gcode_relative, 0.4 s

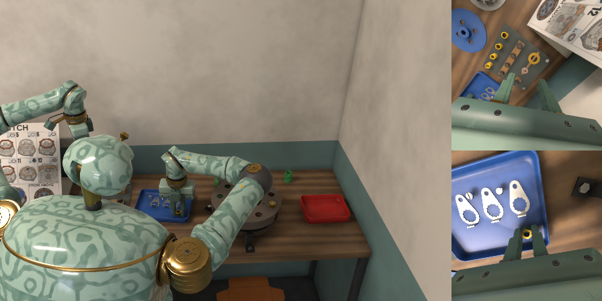R 505 -59 22, 0 0 -100, 21 -98 0, 18. L 502 269 200, 1 0 -100, 73 68 0, 44. Base. Camera -512 -495 991, 81 22 -55, 27 -96 2

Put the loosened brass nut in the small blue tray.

T1 G91 G1 X0.4 Y0.1 Z-4.9 A0.0 B0.0 C0.0 S0.2
